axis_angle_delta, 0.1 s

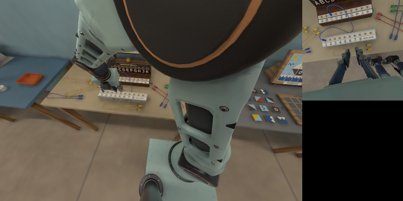R 341 385 229, 34 4 -94, 11 -99 0, 22. Base. Camera -11 144 687, 54 7 -84, 13 -99 0

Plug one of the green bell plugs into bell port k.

position: 2.1 -2.2 -0.7; rotation: -0.03 0.61 -0.79 10.7
